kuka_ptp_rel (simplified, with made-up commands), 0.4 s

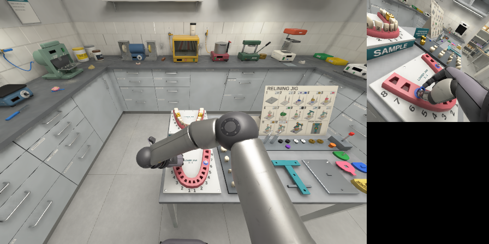R joints 116 -5 56 100 94 90 6, 440 39 39, 34 4 -94, 10 -99 0, 3, tips 14 27 105, 13 49 106, 5 36 58, -8 34 51. Torso joints 763. Base. Camera 134 1 567, 74 1 -67, 2 -100 0

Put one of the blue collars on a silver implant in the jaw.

PTP_REL {A1 -0.14, A2 -0.02, A3 -0.11, A4 -0.05, A5 -0.11, A6 -0.09, A7 0.04}
GRIP(0.0)
